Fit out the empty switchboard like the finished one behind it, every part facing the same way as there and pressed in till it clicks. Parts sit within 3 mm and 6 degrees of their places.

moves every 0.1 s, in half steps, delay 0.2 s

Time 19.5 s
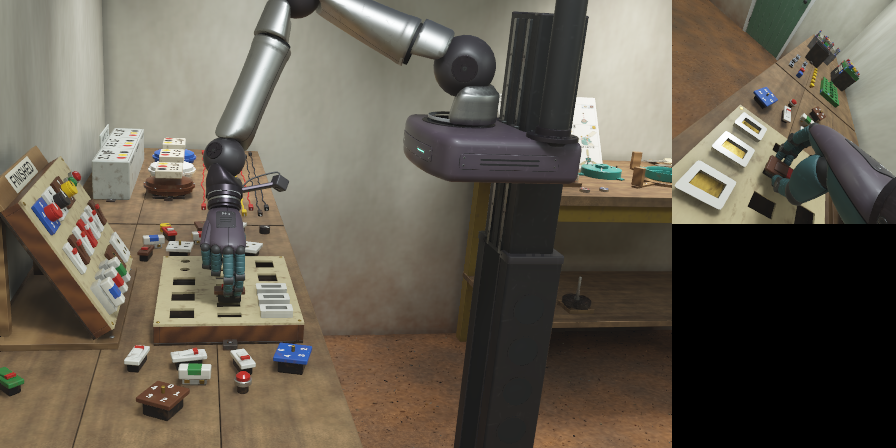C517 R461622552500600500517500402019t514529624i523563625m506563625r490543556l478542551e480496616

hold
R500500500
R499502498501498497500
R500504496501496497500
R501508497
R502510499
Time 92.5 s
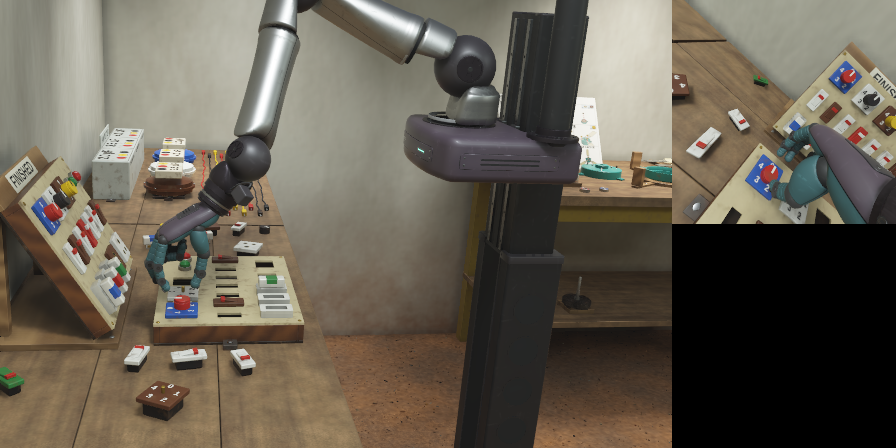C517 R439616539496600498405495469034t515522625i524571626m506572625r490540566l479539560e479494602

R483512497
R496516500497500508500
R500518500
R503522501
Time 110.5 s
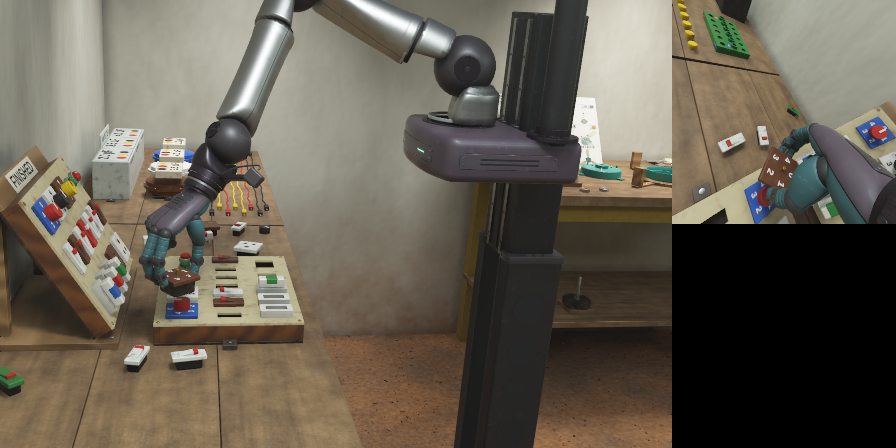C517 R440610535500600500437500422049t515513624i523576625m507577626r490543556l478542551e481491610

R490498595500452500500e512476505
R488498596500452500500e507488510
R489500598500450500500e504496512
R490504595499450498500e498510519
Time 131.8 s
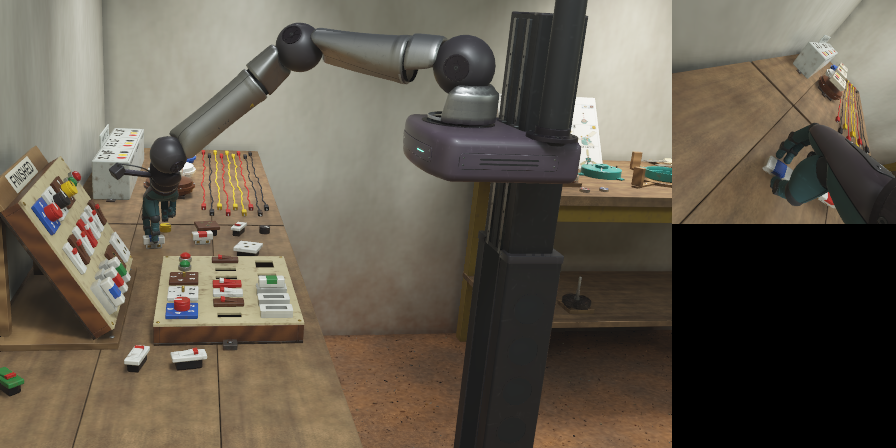C517 R403633650500600500462500593022t515528624i524566625m507566625r490540566l478539559e482523639

Rt500504500i500495500m500495500
Rt500501500i500499500m500499500
Rt501508498i499497499m499497499r500500499l501500499
R502498499t501516495i498493498m499494497r500500497l501500497
R502490499t502521493i498490497m499491496
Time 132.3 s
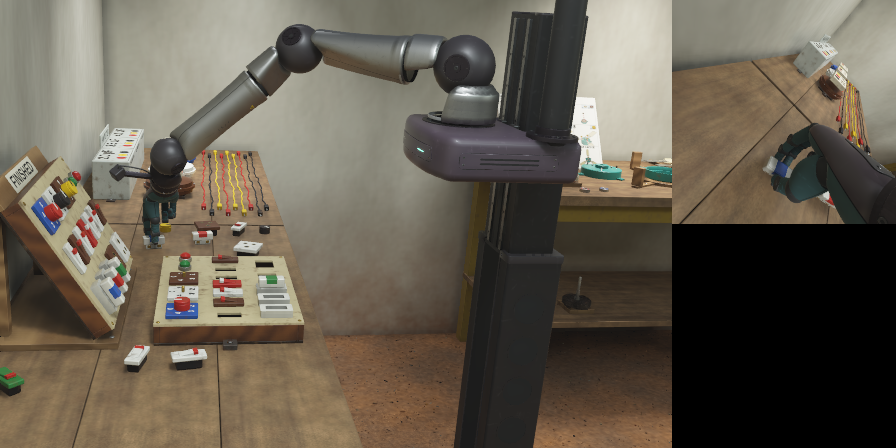C517 R403633650500600500462500592017t515530625i524562626m506562626r490540566l479539559e482524639

R504460498t502519493r500500497l500500497
R507424492500502500500t502520493i499489496m500489495r500500497
R519394477500504500500r500500497l500500498e514416515
R535386455500506500500r500500497l501501498
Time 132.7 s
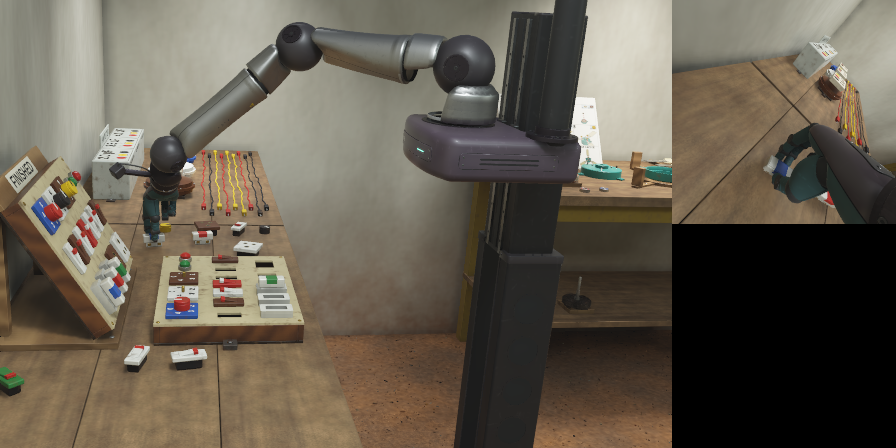C517 R403627649500600500462500593015t515532624i524561626m506562625r490540562l479540555e482520640

R555402431500506500500
R569428411500506500500m499490496r500501497l500501498
R579456396500506500500
R585478389500506500500
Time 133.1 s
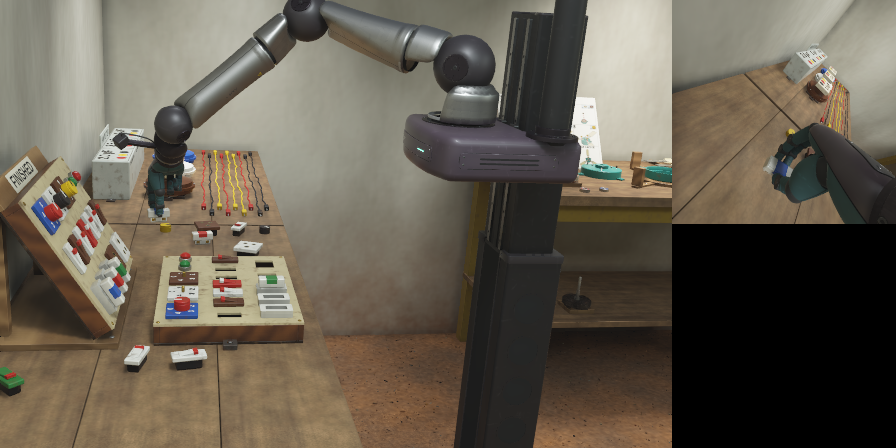C517 R410613640500600500465500594015t515532624i524561625m507562625r490540559l479541553e485504641

R587490386500506500500r499501498l500501498
R587496386499506498500
R587498386499506498500
R588500387499506498500r500502499e488490454
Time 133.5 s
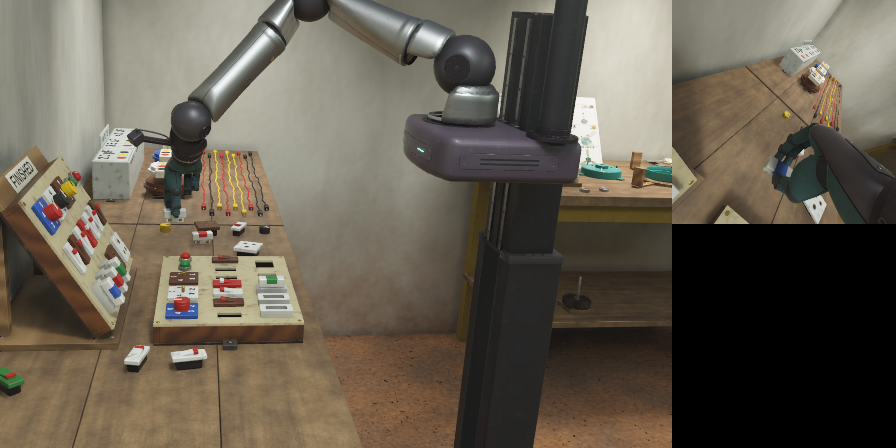C517 R423610622499600500468500595015t515532624i524561625m506562625r490542556l478542551e485496635

R588500387502506499500e486496451
R588498387500506500500
R587498386500506500500
R587498388500506500500
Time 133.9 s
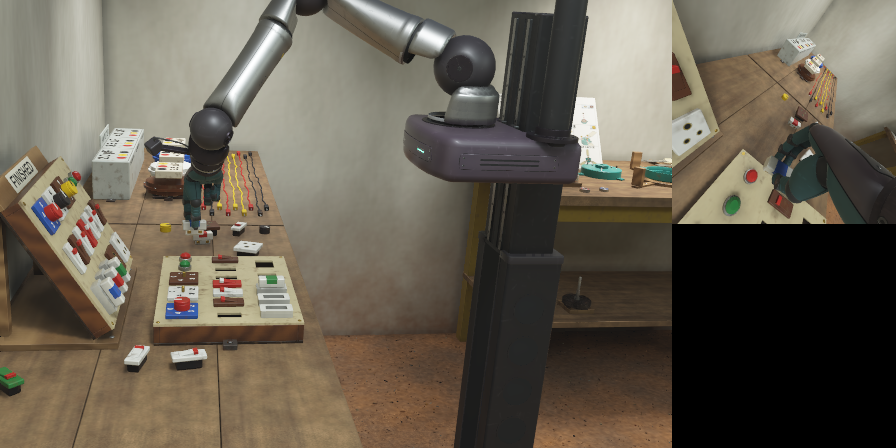C517 R439610601499600500472500596015t515532624i524561625m506562625r490543556l478542551e483494627

R587500388499506498500
R588500387499506498500
R588500387499506498500
R588498387500506500500e485522422
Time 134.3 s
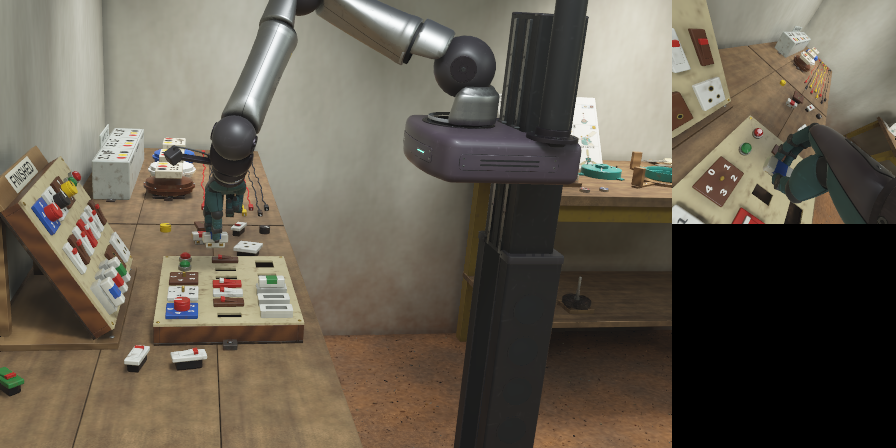C517 R451610585500600500475500597015t515532624i524561625m506562625r490543556l478542551e480495616

R587498388500506500500
R587500388500506500500
R587504388499506498500
R585508389499506498500
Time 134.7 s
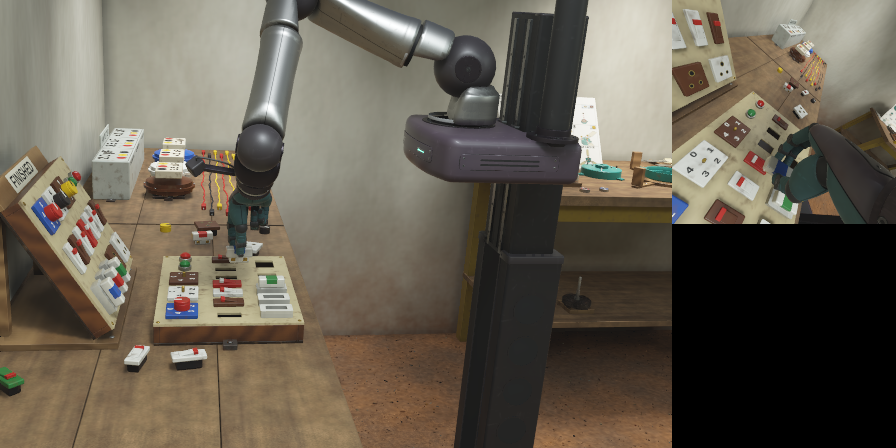C517 R465610566499600500478500598015t515532624i524561625m506562625r490543556l478542551e478498603

R579522399
R570534413500504500500
R549544439500504500500
R531542464
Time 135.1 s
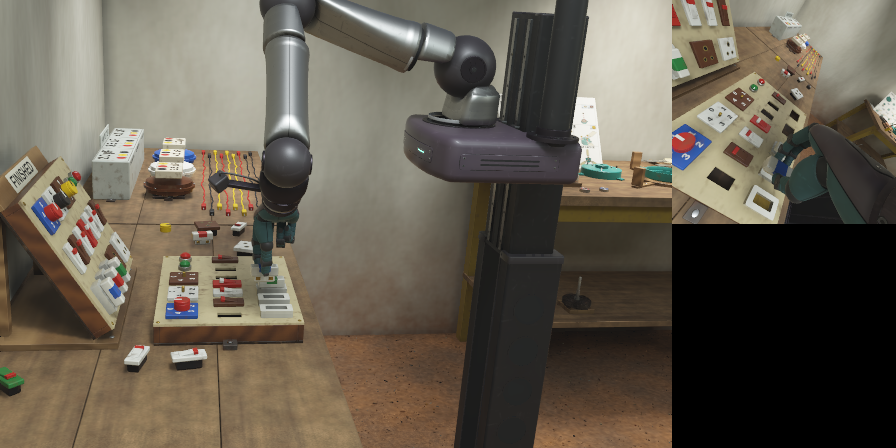C517 R477613549500600500481500598015t515532624i524561625m506562625r490543556l478542551e478504587

R513530486
hold
hold
hold
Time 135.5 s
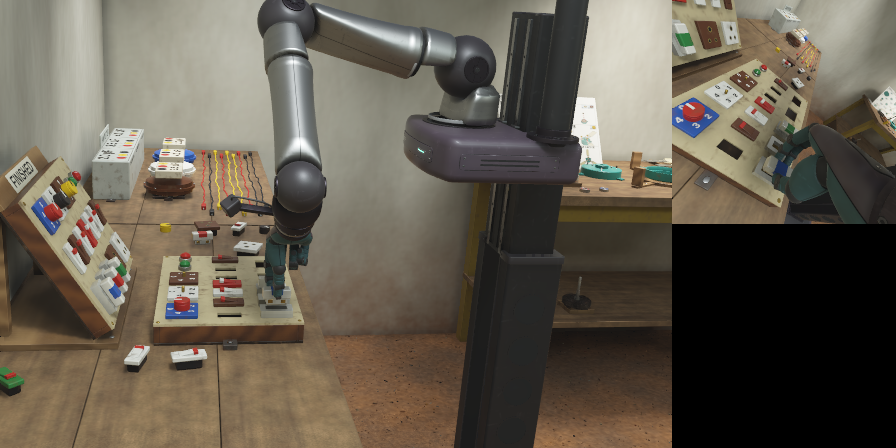C517 R481619544500600500482500598015t515532624i524561625m506562625r490543556l478542551e478509582

hold
hold
hold
R503498505
R501498506
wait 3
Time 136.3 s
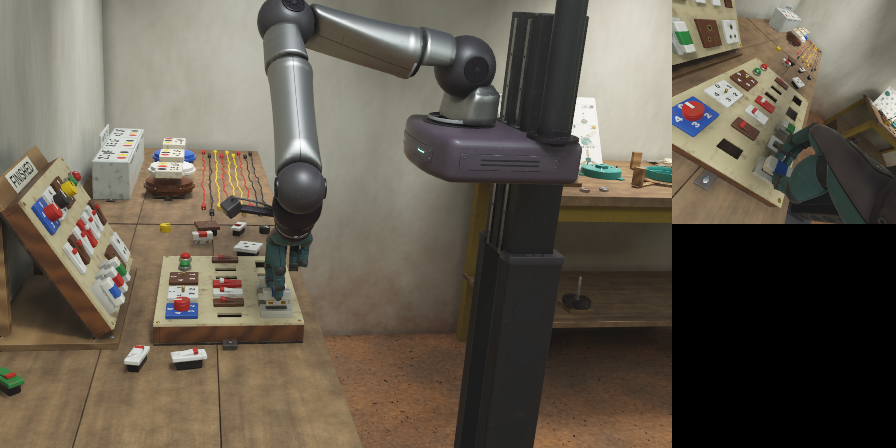C517 R481619544500600500482500598015t515532624i524561625m506562625r490543556l478542551e478509582

hold
R502500504500504500500
R502502504
R502506504500504500500
R504510503
R504510503
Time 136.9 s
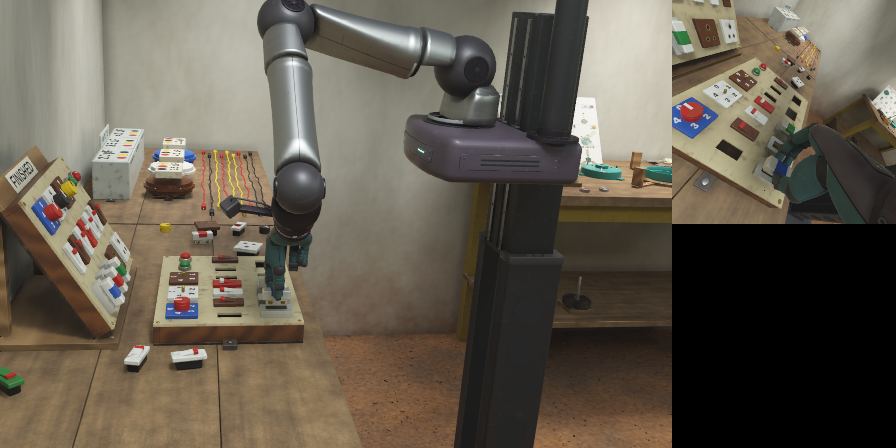C517 R481619544500600500484500599015t515532624i524561625m506562625r490543556l478542551e478510582

R504510503
R501506502
hold
hold
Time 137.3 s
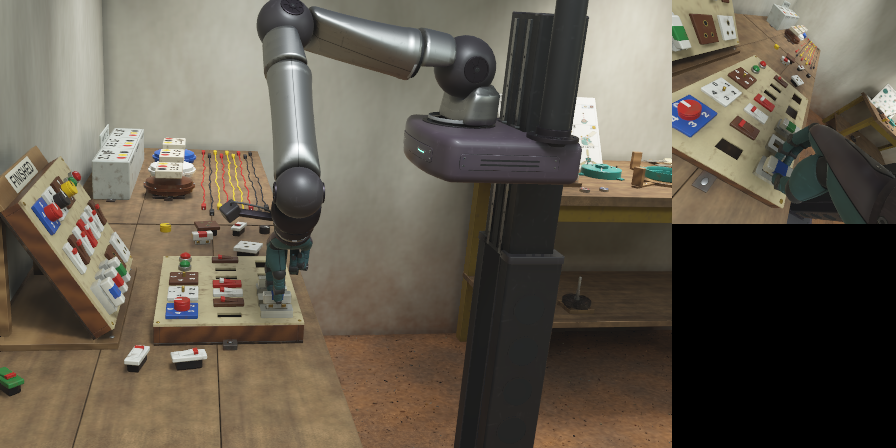C517 R481621545500600500484500599015t515532624i524561625m506562625r490543556l478542551e478511582

hold
R501502502t504530488i497483494m499484493r500500501l500500501
R501504502t506540479i496478490m499479488
R501510502t506541478i495477490
R501518502t506542478m501479489r500500499
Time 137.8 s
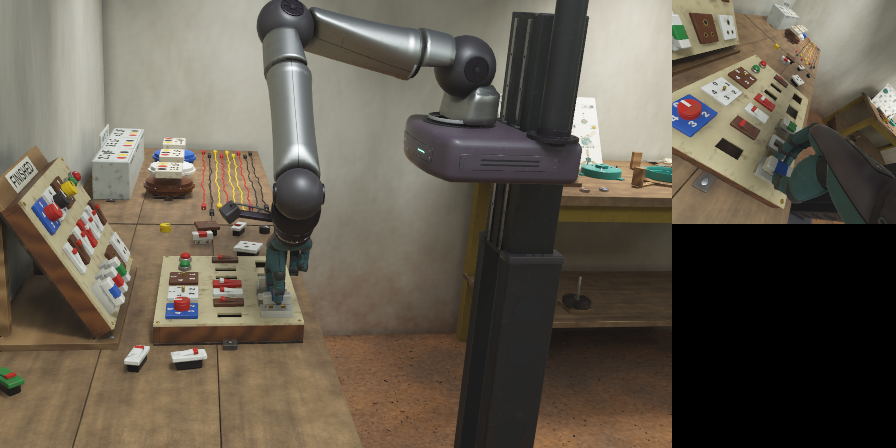C517 R481621545500600500484500599014t515532624i526560625m504561625r490543556l478542551e478511581

R503524501
R506530504l500500499
hold
hold
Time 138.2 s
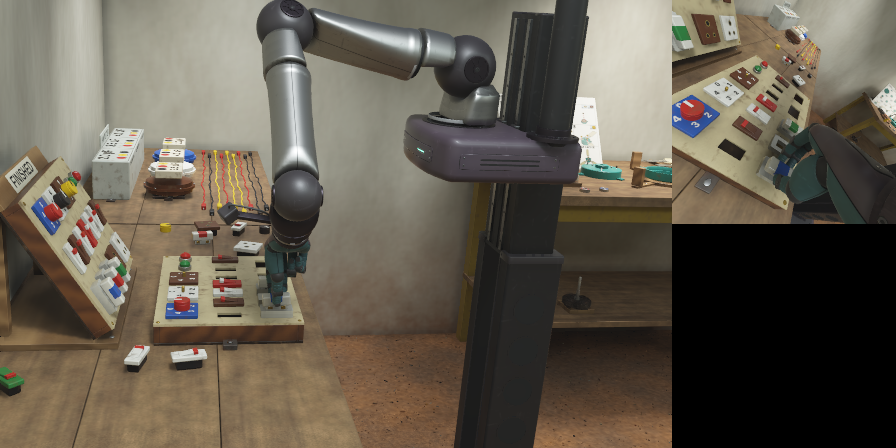C517 R480622544500600500484500599013t513532624i518560625m501560624r490543556l478542551e478512581

hold
R505516502
hold
hold
R505510502t503523492i502487496m503489496
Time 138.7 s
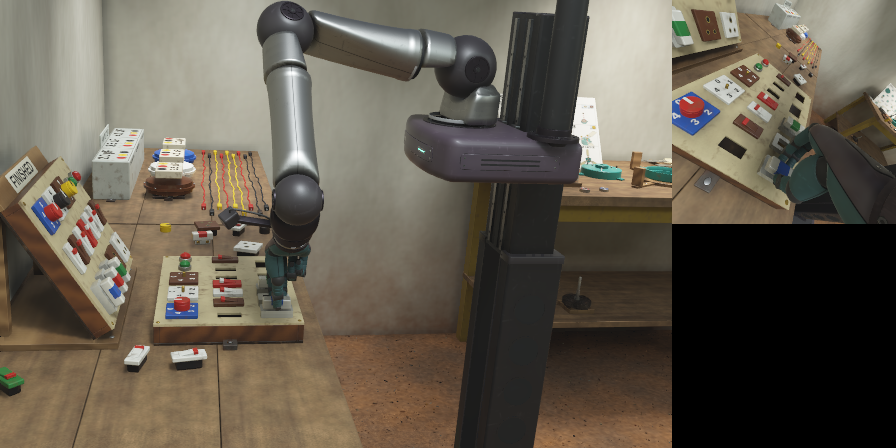C517 R481623544500600500484500599014t513532624i519561625m502560625r490543556l478542551e478513581

R505502502t500499500i500499500m500499500
R505500502t500498500i499502500m499502500e497510504
R505494502t500496500i498504500m498504500e498502505
R505480502t500490500i499511500m500511500r500499502l500499501
R502464499t501486500i502516500m502516500r500496503l501497503
R485452483500498500500t501491500i504509500m504510500r500498506l501499504
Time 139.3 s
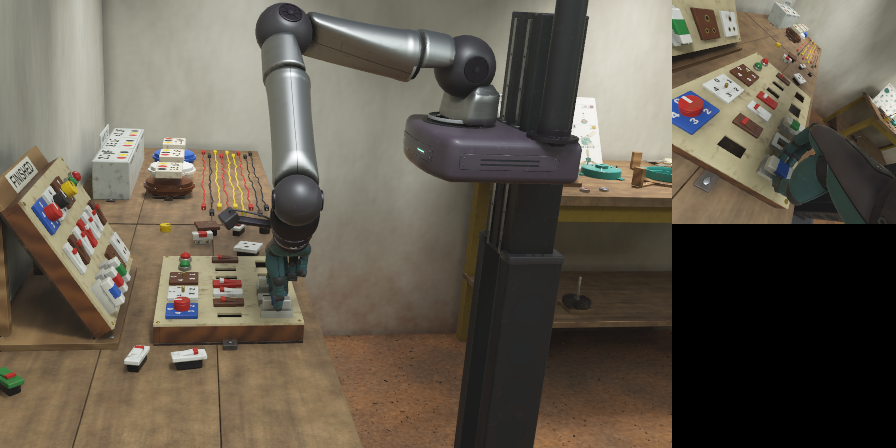C517 R481623544500600500484500599025t513526624i517567625m500566625r490543556l478542551e477513582

R465450462500496500500t501496500i504503500r500499504l501499503
R440458436500492500500t501500500i504499500m503499500r500500503l501499506
R427472418500488500500r500500502
R416486406500486500500r500500502
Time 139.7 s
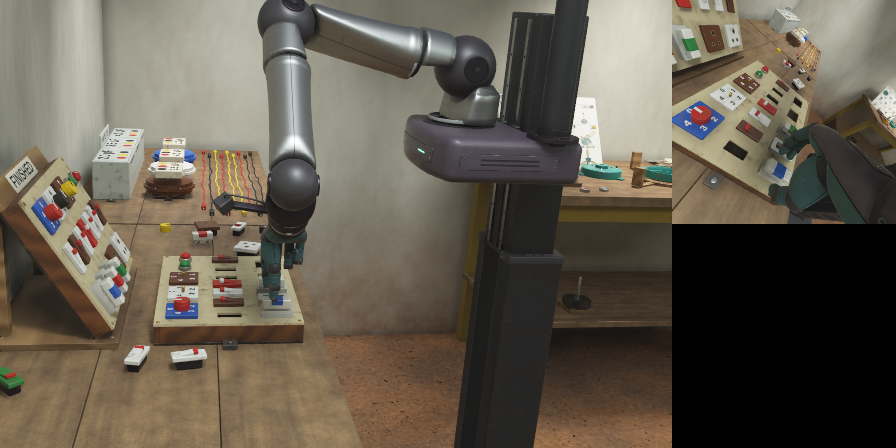C517 R475615538500600500482500598043t514517624i523576625m505576625r490540562l479539557e478509580

R412496403500486500500m501500500r500500502
R412510403498486501500r500500502
R414522407499486503500r500500502
R425544419499486503500r500500502
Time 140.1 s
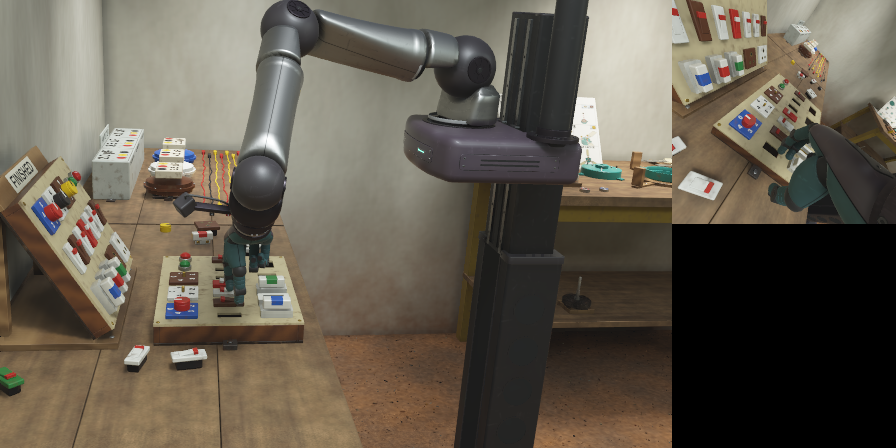C517 R462614524501600501475500597043t515518624i524576625m506576625r490540564l479539559e481514570

R439560434499486503500
R460566457498488501500
R479558477498492501500
R492538493
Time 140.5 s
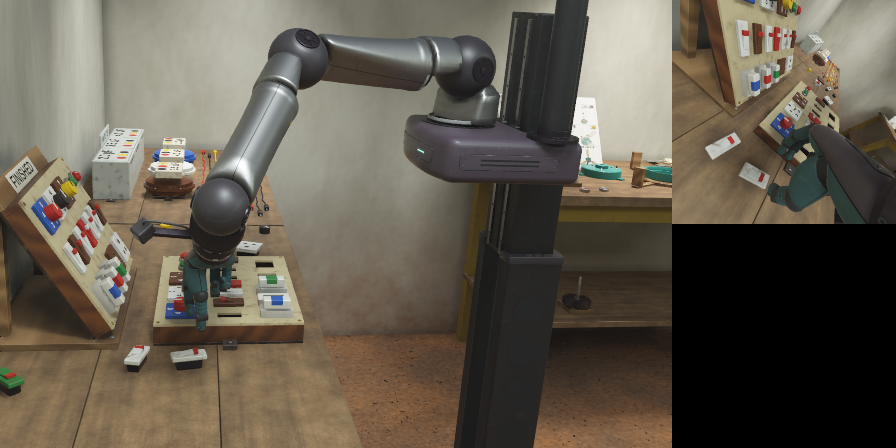C517 R451624511501600501467500594043t515518624i524576625m506576625r490540566l479539559e486526558

hold
hold
R501500502
hold
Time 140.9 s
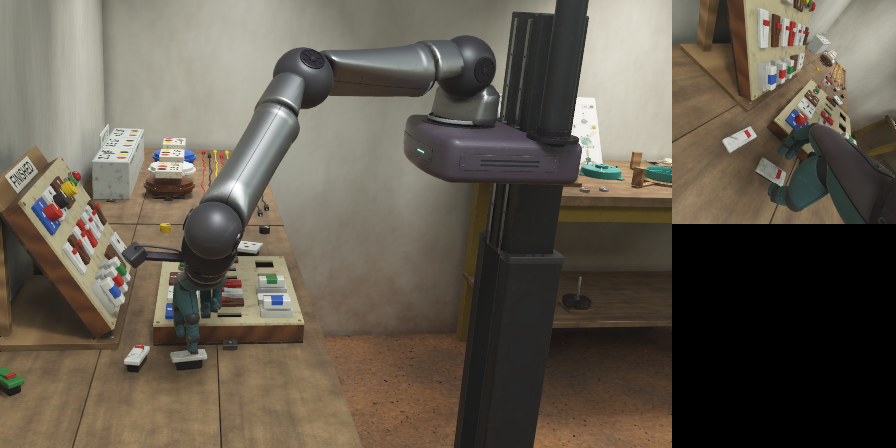C517 R450627510500600500466500594043t515518624i524576625m506576625r490540566l479539559e488530556

hold
R503516501500498500500t500505500i500495500m500496500
R504532503499496503500
R504538503t500505500i500495500m500496500
R502532504t500504500i500495500m500496500
R501518502500500500500t500504500i500495500m500496500
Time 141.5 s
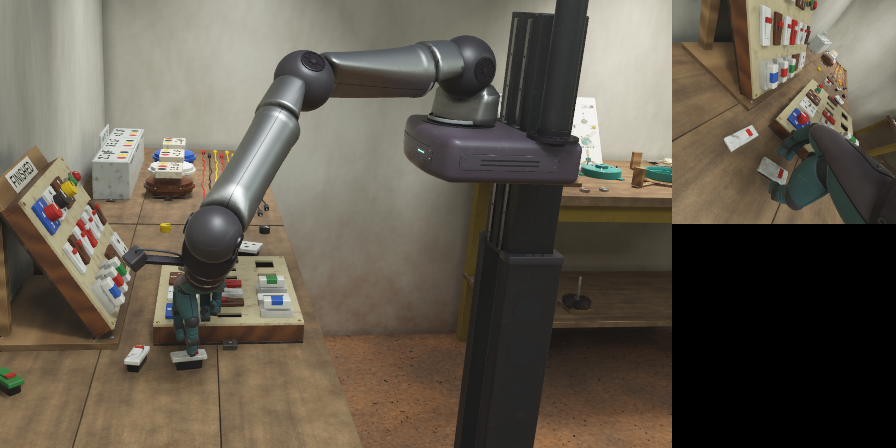C517 R450631510500600500465500594035t515522624i524571625m506572625r490540566l479539559e488533555

Rt500504500i500495500m500496500
Rt500504500i500495500m500496500
Rt500504500i500495500m500496500
Rt500504500i500495500m500496500
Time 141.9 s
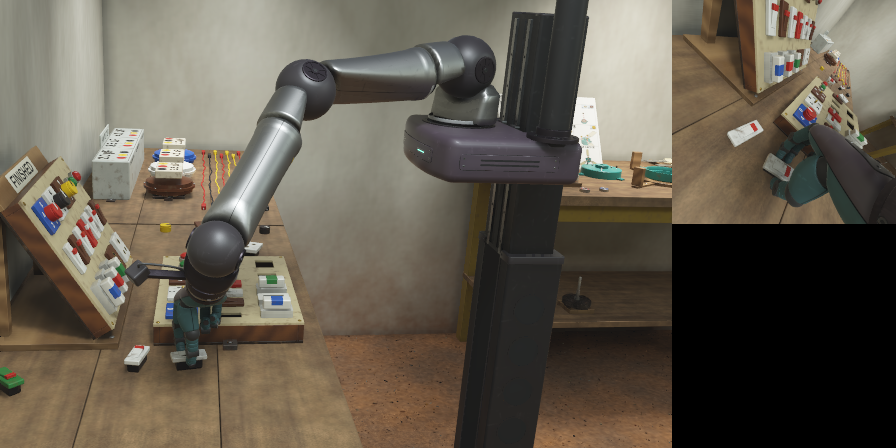C517 R450634510500600500465500594025t515526624i524565625m506567625r490540566l479539559e489535555

Rt500499500i500500499m500496500
Rt500504499i499497499m500499500
R501492502500498500500t501511497i499494498m500497498r500500498l500501499
R502470504500492500500t502518495i499491498m500495497r500500497l500500497
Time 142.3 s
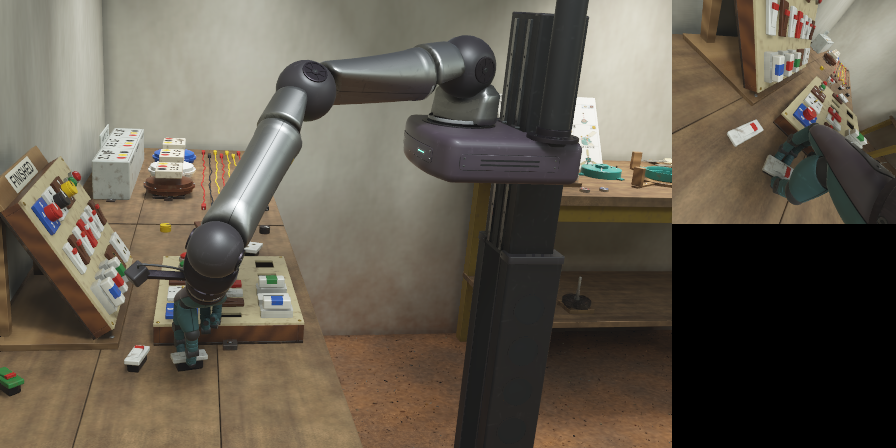C517 R450634510500600500465500594022t515526625i524563625m506563625r490540566l479539559e489535555

R501444506500482500500t502519494i499491497m500493497r500500497l501500497
R502432513498470501500t502518495r500500497l501501497
R503434519498460501500i498490497r500500497l501501497
R503442528500452500500t502517495r500500497
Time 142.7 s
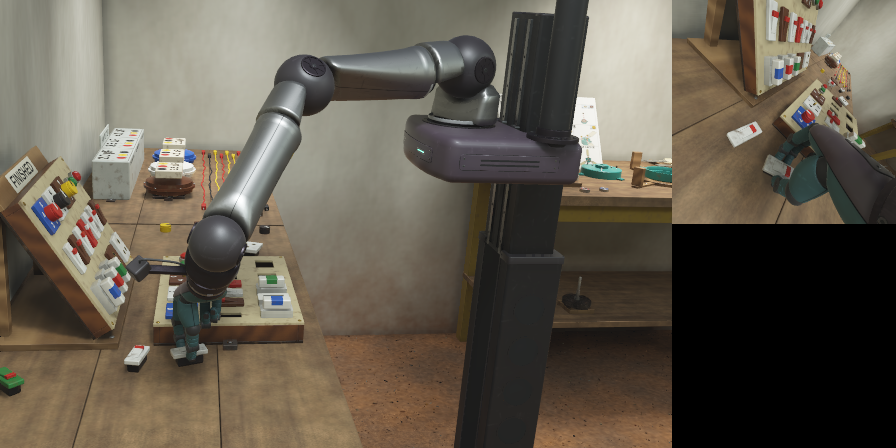C517 R450628511500600500457500590019t515529624i524562625m507564625r490540562l479539556e487528558

R502450535500450500500r500500497l500500498
R501456542500448500500
R502464548500450500500r500501498l500500498
R502470553500448500500
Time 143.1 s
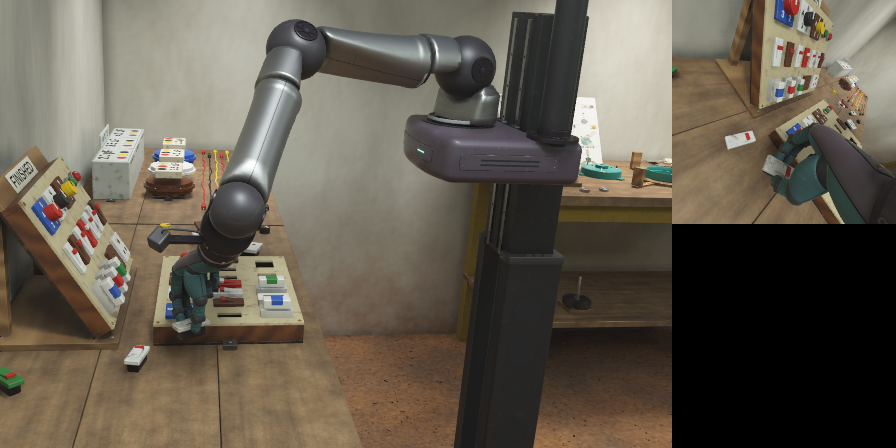C517 R450619515499600500434500575019t515529624i524562626m507564625r491540559l479540553e483515566

R503476555500448500500
R502482557500448500500r499501498l500501499
R503486559500450500500
R504490561500450500500e492458572
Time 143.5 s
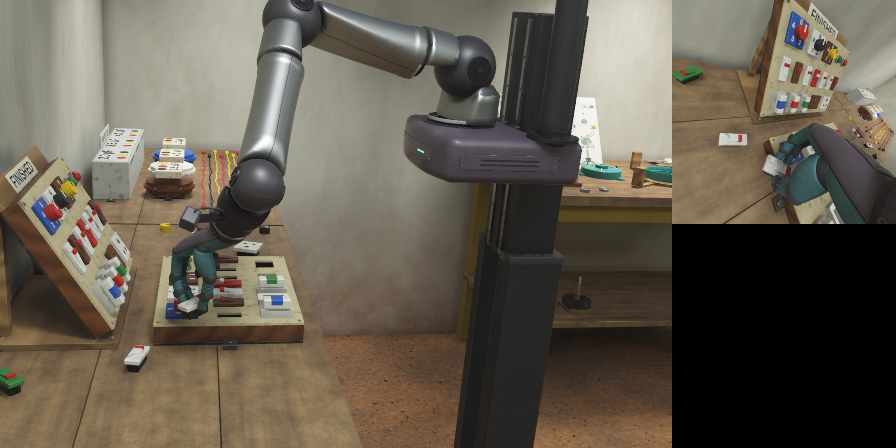C517 R450615524499600500415500553019t515529624i524562626m507564625r490541557l479540552e480504577

R504494561500450500500r500502499l500501500
R502496562500448500500
R502498562500448500500
R501498560500448500500
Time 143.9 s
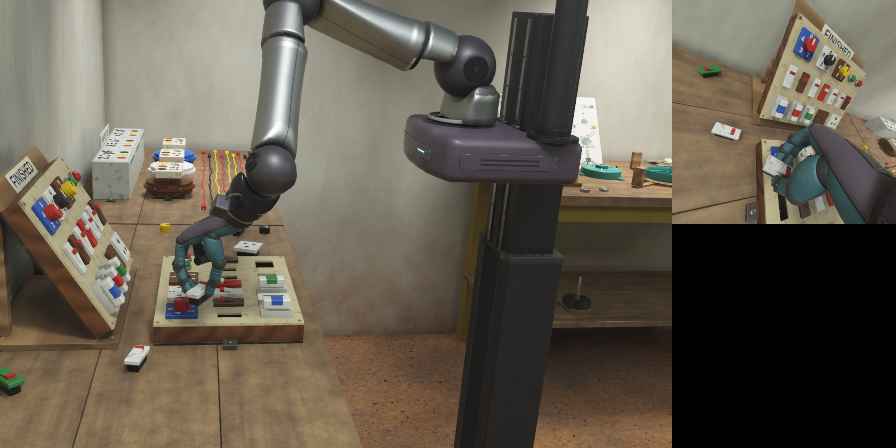C517 R450614532499600500405500531019t515529624i524562626m507564625r490542556l478541551e480497588

R502498562500450500500
R502498562499450498500
R505498563499448498500e508478581
R504498561500448500500e509484583
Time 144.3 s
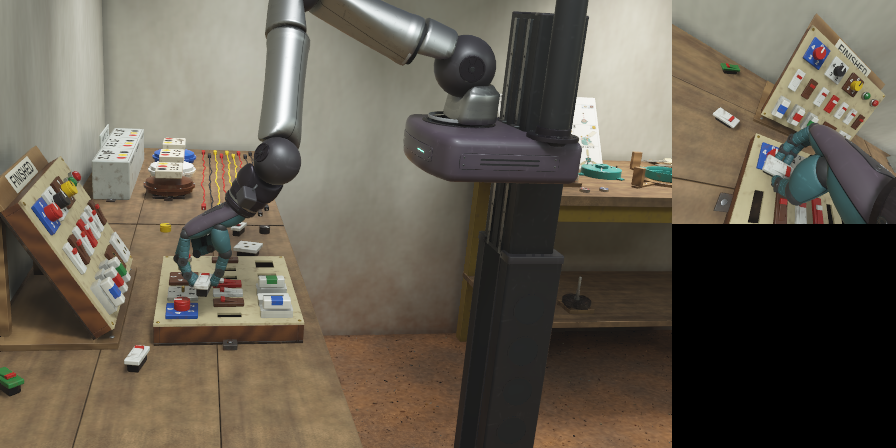C517 R450614543500600500400500498019t515529624i524562626m507564625r490543556l478542551e480492599

R504500561500448500500
R502498562500450500500
R502498562500450500500
R502498562500448500500
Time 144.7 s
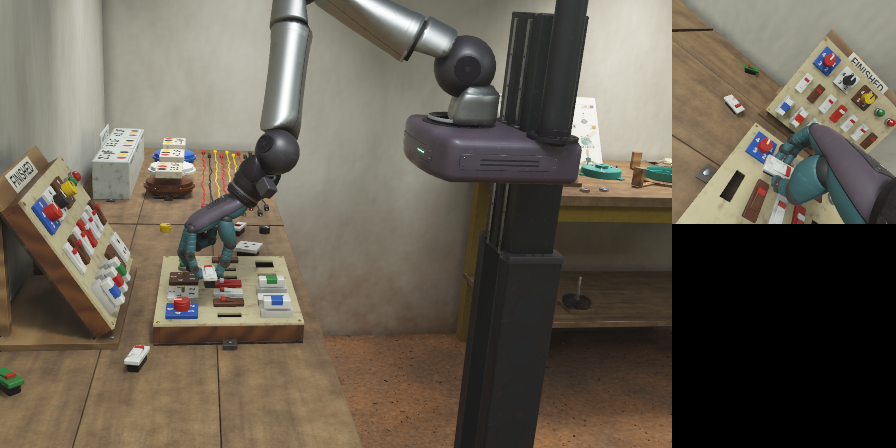C517 R451614551500600500404500473019t515529624i524562626m507564625r490543556l478542551e482489613

R502500562498448501500
R502500562498448501500
R501500560500450500500
R501498560500450500500
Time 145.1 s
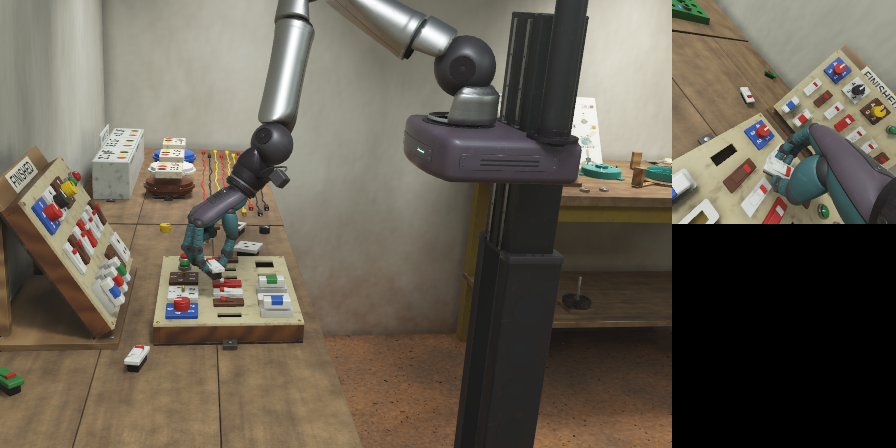C517 R451614562500600500418500443019t515529624i524562626m507564625r490543556l478542551e485489627

R501498560500450500500
R504498561499448498500
R501498560500448500500
R501500560500448500500
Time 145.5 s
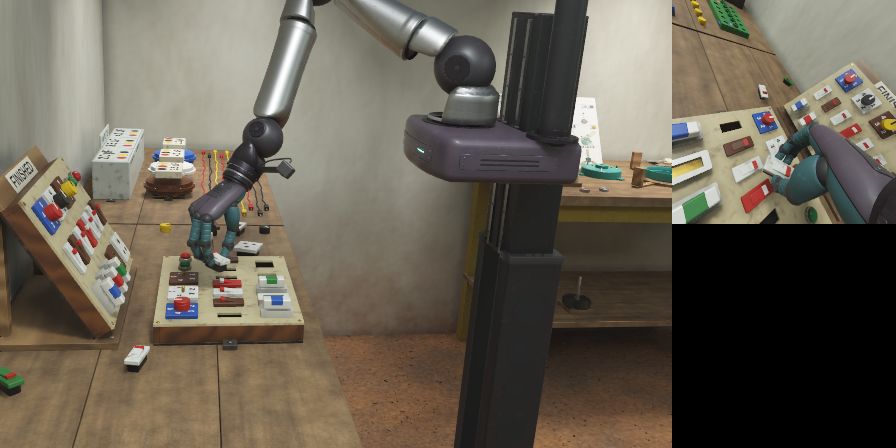C517 R451614572500600500437500422019t515529624i524562626m507564625r490543556l478542551e490491641

R501502560500450500500
R501504560500450500500e525534557
R503506559499448498500e520534548
R502510557500448500500
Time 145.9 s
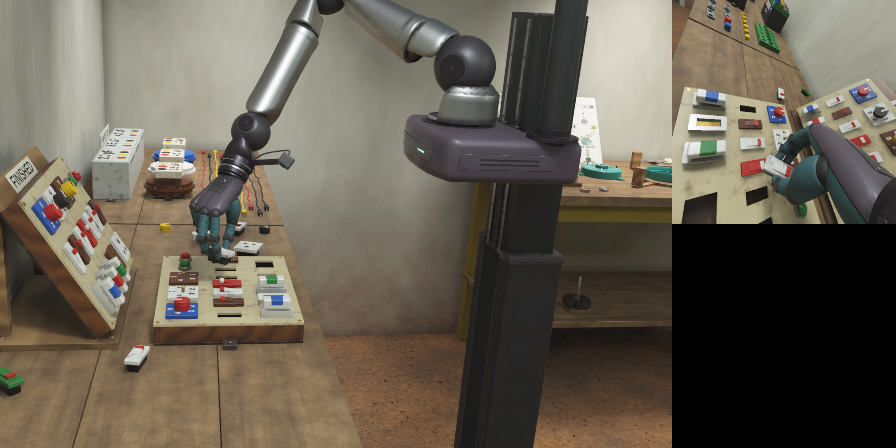C517 R451614580500600500459500409019t515529624i524562626m507564625r490543556l478542551e495496652

R504514556499448498500
R502520553500450500500
R503526550500450500500
R501532538500452500500
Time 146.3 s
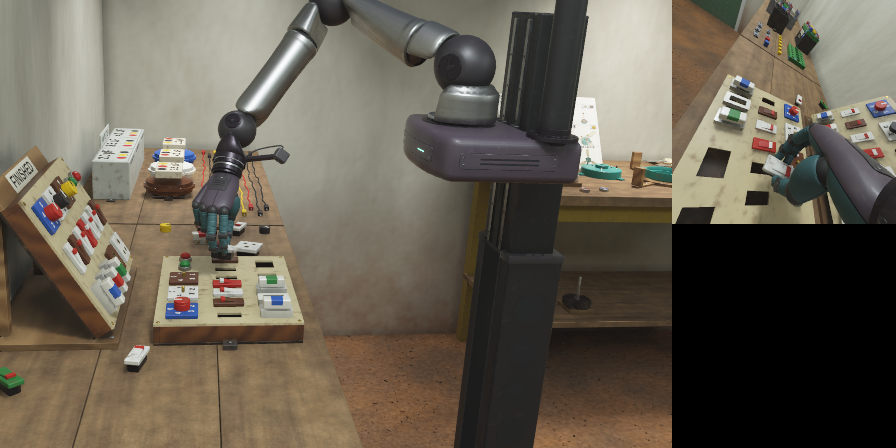C517 R451616591501600500491500400019t515529624i524562626m507564625r490543556l478542551e497502658

R502536526500456500500
R503528514500470500500t503517495m499493497
hold
hold
